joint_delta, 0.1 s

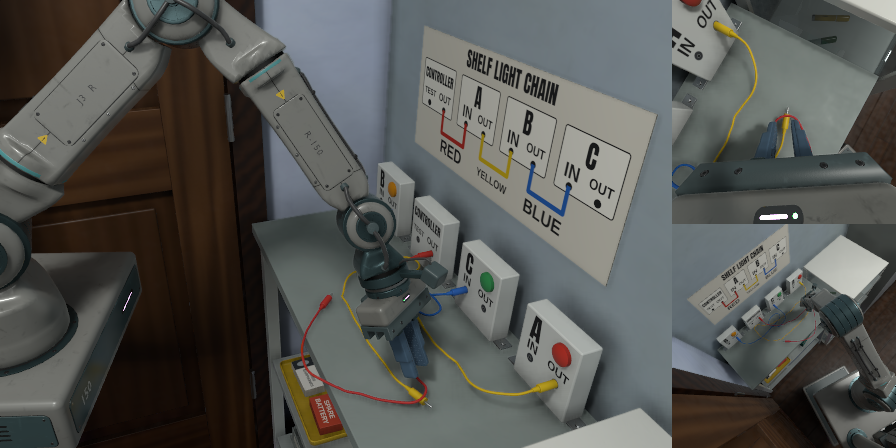R joints -22 42 -24 109 -3 15 48, 620 -28 63, 32 -25 -91, -62 -78 -1, 20. Torso joints 520. Base. Camera 474 -627 637, 4 87 -49, 100 -5 1

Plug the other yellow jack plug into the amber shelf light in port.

R456524464497528514559498 B500500500
